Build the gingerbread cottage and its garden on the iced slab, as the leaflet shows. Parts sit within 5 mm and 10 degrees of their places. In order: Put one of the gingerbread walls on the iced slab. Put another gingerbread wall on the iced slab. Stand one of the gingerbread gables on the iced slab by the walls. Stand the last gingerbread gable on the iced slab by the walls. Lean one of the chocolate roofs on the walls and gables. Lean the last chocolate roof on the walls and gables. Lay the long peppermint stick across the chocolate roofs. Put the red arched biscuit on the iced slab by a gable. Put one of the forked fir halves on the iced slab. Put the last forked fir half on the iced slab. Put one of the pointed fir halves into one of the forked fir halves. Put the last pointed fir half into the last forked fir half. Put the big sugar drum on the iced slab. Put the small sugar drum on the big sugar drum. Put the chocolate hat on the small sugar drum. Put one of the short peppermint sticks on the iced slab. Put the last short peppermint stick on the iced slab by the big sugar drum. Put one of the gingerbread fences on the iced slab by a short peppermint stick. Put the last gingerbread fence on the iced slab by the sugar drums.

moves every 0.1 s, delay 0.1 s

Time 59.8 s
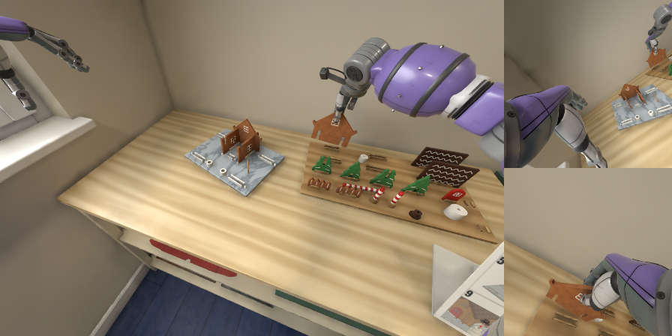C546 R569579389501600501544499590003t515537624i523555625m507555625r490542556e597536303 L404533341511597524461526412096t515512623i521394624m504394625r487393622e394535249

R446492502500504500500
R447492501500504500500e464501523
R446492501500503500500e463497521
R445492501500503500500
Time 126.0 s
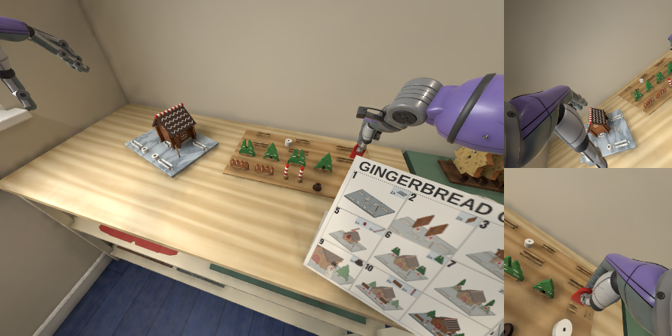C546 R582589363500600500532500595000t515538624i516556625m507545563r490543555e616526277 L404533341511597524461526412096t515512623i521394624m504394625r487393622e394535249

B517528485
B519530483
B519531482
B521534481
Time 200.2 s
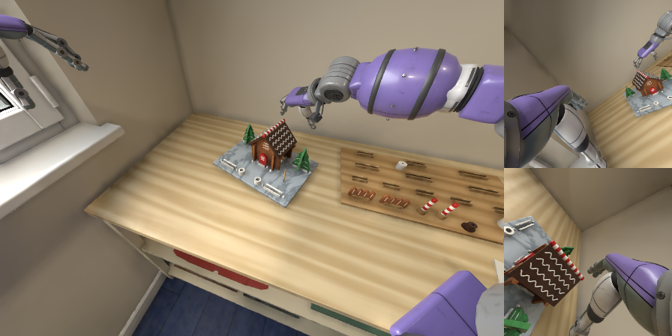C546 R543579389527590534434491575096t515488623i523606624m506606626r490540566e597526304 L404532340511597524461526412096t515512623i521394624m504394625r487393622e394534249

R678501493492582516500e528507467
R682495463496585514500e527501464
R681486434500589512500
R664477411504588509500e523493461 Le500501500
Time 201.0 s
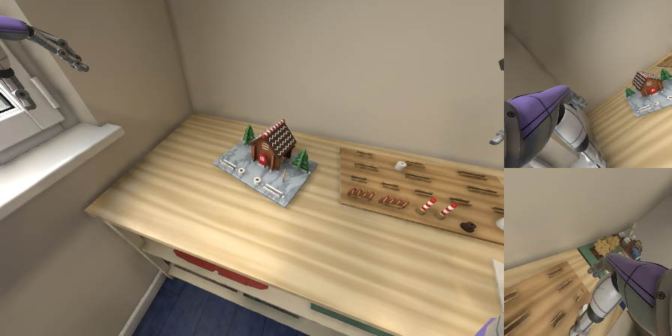C546 R669566339499600493600500493096t515488623i523606624m506606626r490540566e617525275 L404533340511597524461526412096t515512623i521394624m504394625r487393622e394535249

R535471433505541497500e505487484
R518482459502525498500e502491492
R508492481500511499500
hold
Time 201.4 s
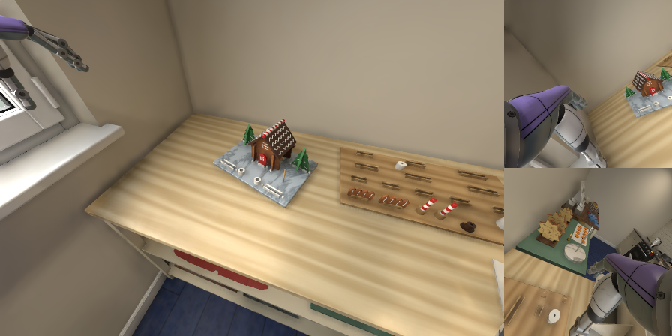C545 R682556315500600500583501445096t515488623i523606624m506606626r490540566e619519267 L404533340511597524461526412096t515512623i521394624m504394625r487393622e394535249

hold
hold
R499504500t500508502i500497501m500497500
R499510500t500514501i500491501m500491499
R500525500500501500500t500516501i500489501m500489500
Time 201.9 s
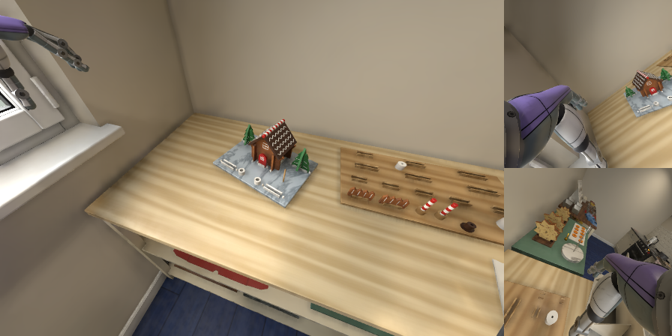C546 R682556314500600500583500444096t515490623i523605624m506606626r490540566e619519266 L404533340511597524461526412096t515512623i521394624m504394625r487393622e394535249

R500541501t500511500i500488500m500488500
R500551501t500510500i500489500m500487500
R500551500i500489500m500488500
R500551499t500506500i500499500m500499500
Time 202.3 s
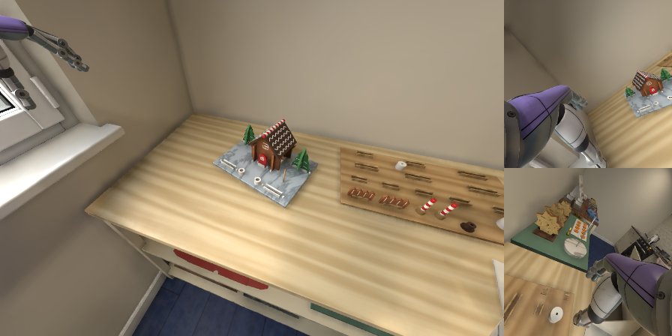C546 R682569315500600500583500444072t515505624i523592626m506593625r490540566e620522265 L404533340511597524461526412096t515512623i521394624m504394625r487393622e394535249

R500551500t501510499i500499500m500499500r500500498
R500550500t500501500i500497500m500497500r500500501
R500546500t500501500i500497500m500496500r500500501
R500536500t500496500i500499500m500498500
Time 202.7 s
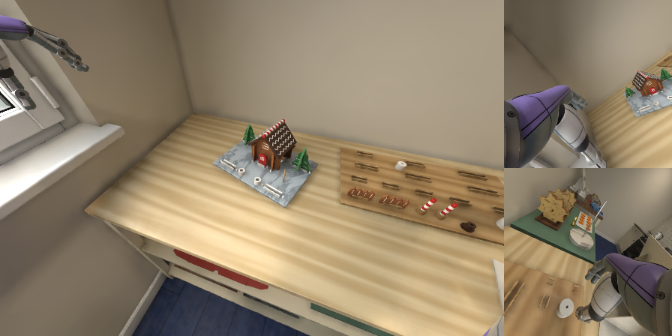C546 R682591315500600500583500444056t515515624i523587626m506587625r490540565e619526269 L404533340511597524461526412096t515512623i521394624m504394625r487393622e394535249

R500523500500500499500i500499500m500498500
R500511500m500499500
R500503500t500499500m500499500
hold
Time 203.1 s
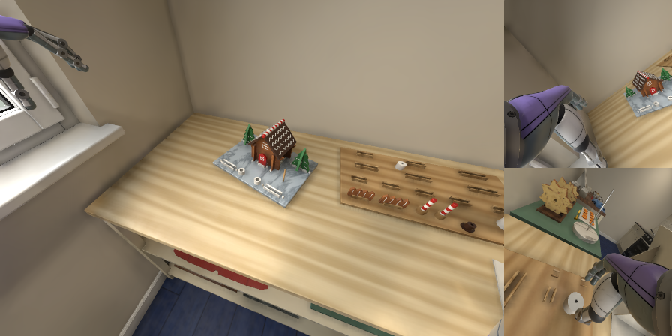C546 R682605315501600500583499444056t515512624i523583626m506583625r490540566e618529273 L404533340511597524461526412096t515512623i521394624m504394625r487393622e394535249

hold
hold
R500508500
R499517501500499501500
R499524501
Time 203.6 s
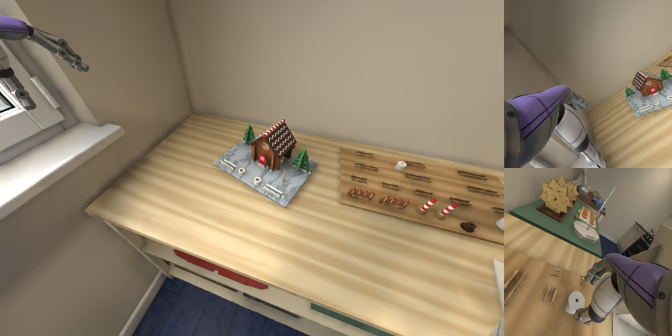C546 R682606315500600500582499443056t515512624i523583626m506583625r490540566e618529274 L404533340511597524461526412096t515512623i521394624m504394625r487393622e394535249

R500525500t500503500i500498500m500497500
R500521501i500499500m500498500
R500514501t500508500i500497500m500496500r500500498
R500507500t500501500i501500500m500499500r500499500
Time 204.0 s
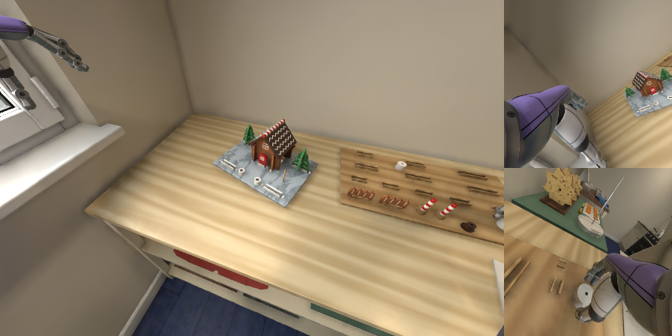C546 R682617315500600500583500444052t515514624i523582626m506581625r490540566e615533280 L404533340511597524461526412096t515512623i521394624m504394625r487393622e394535249

Rt500504500i500497500m500497500r500500499
Rt500497500i500499500m500500499r500500501
R500500500t500502500i500497500m500497500
Rt500504500i500495500m500495500
Rt500504500m500496500
Rt500504500i500494500m500495500
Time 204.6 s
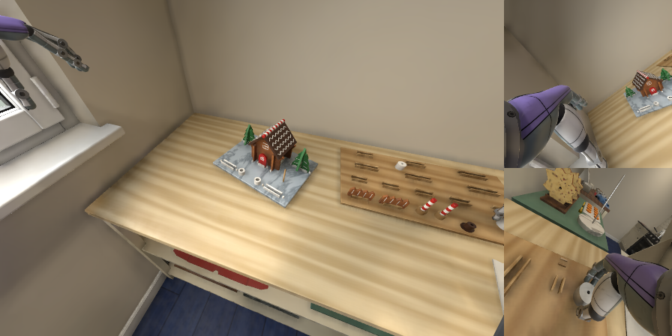C546 R682618315500600500583500444044t515518624i524578626m506576625r490540566e614534281 L404533340511597524461526412096t515512623i521394624m504394625r487393622e394535249

Rt500504500i500494500m500495500
Ri500494500
Rt500504500i500494500m500495500
Rt500502500i500498500m500499500
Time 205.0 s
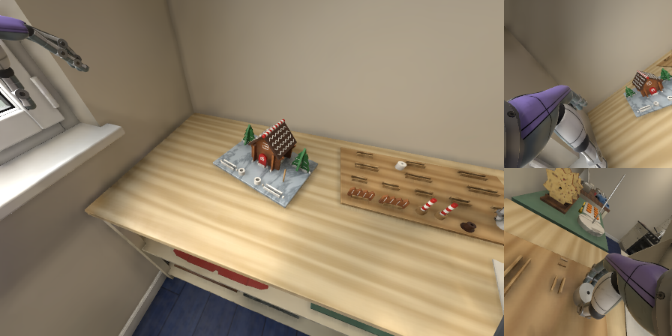C546 R682618315500600500583500444034t515521624i524571626m506571625r490540566e614534281 L404533340511597524461526412096t515512623i521394624m504394625r487393622e394535249

Rt500507499i500497499m500498499r500500498
Rt501512497i499495498m500496498r500500497
R500499500
R499490500t501512497i499493498m500494498r500500497
R495482501500499500500r500500497
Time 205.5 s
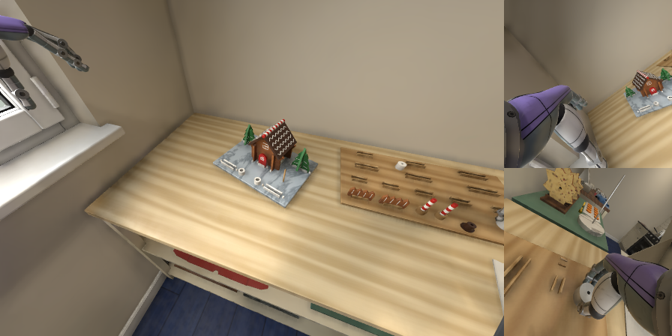C546 R682617315500600499583500444032t515523624i524570625m506570625r490540563e614534281 L404533340511597524461526412096t515512623i521394624m504394625r487393622e394535249

R481481509501495500500i499493499
R465485517500491500500r500500497
R455489522500489500500
R451493524500488500500r500501497
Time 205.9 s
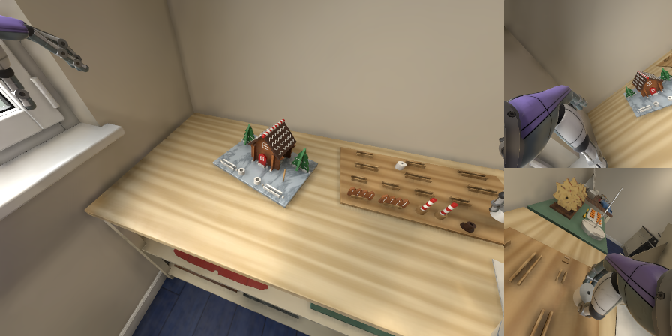C545 R672610320500600500588500452032t515523624i524570626m506570625r490540560e618529273 L404533340511597524461526412096t515512623i521394624m504394625r487393622e394535249

R450495524500487500500e502497494
R450496523500487501500e501501497
R450496523500487501500r500501499
R449496523500487501500
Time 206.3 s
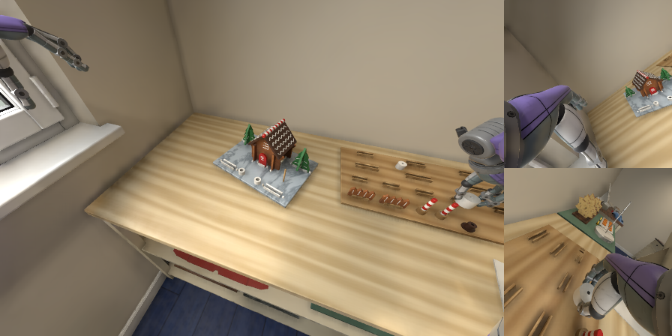C546 R654608328501600500594499467032t515523624i524570626m506570625r490541557e619526269 L404533340511597524461526412096t515512623i521394624m504394625r487393622e394535249

R449497520500488501500
R449497520500488501500r500501499
R449496519500488500500
R449496517500488500500
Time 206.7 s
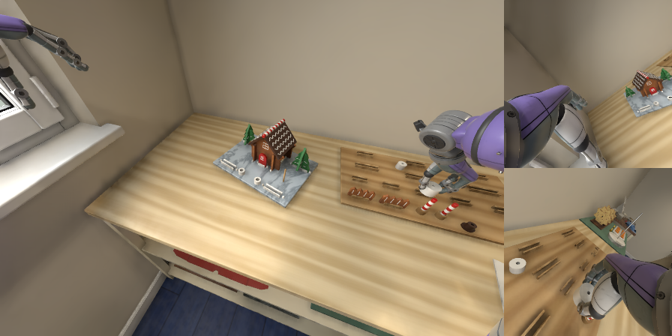C546 R630606338500600500599500487032t515523624i524570626m506570625r490542556e618527273 L404532340511597524461526412096t515512623i521394624m504394625r487393622e394535249

R448496516500488500500
R447496516500488501500
R448496515499488501500
R448496513499488500500
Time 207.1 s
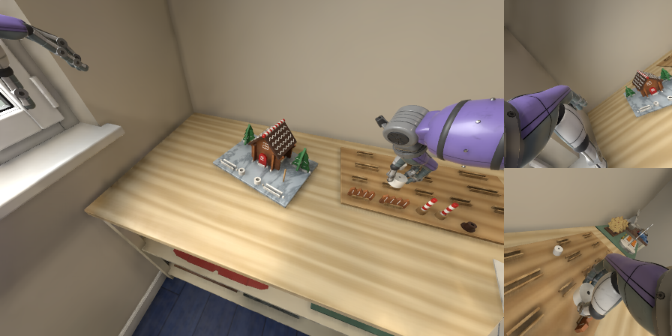C546 R608604345500600500600500504032t515523624i524570626m506570625r490543556e615529279 L404532340511597524461526412096t515512623i521394624m504394625r487393622e394535249

R446496512500488500500
R447496511500488501500
R447496510500488501500
R447496509500488500500e480506526
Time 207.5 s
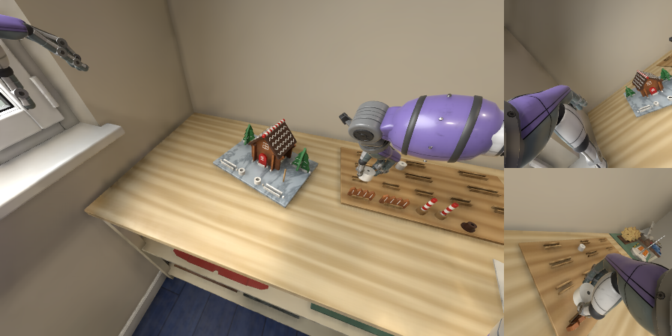C546 R585602349500600500598500522032t515523624i524570626m506570625r490543556e610533289 L404532340511597524461526412096t515512623i521394624m504394625r487393622e394535249

R447496508500489500500e478503527
R445496507500489500500
R447497506500489500500
R447496505500489501500
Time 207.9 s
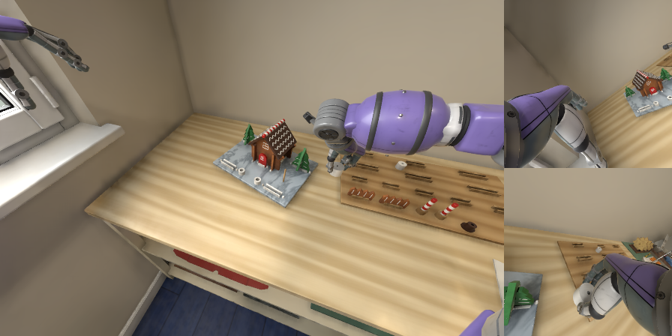C546 R565601352500600500593500536032t515523624i524570626m506570625r490543556e600535300 L404533340511597524461526412096t515512623i521394624m504394625r487393622e394535249

R446496505500489501500
R447496505500489500500
R449496505500489500500e465502522
R452498505500490500500
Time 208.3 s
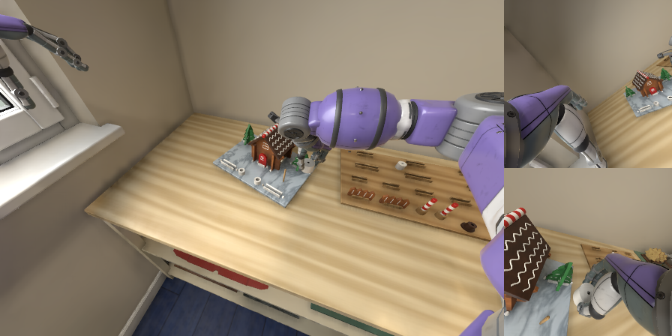C546 R539599354500600500585500553032t515523624i524570626m506570625r490543556e587538311 L404533340511597524461526412096t515512623i521394624m504394625r487393622e394535249

R464501504500492501500
R478505502500495501500
R490504501
R497502500
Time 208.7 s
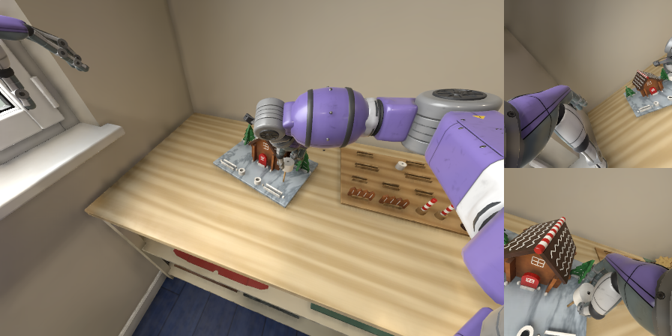C546 R526600356500600500579500561032t515523624i524570626m506570625r490543556e576539316 L404533340511597524461526412096t515512623i521394624m504394625r487393622e394535249

hold
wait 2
R500504500
R500507501500500499500
R500509501
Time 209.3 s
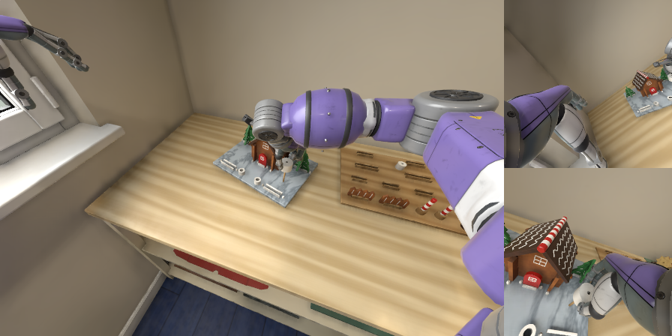C546 R525601356500600500579500561032t515523624i524570626m506570625r490543556e576540317 L404533340511597524461526412096t515512623i521394624m504394625r487393622e394535249

R500508500
R500505500
hold
hold
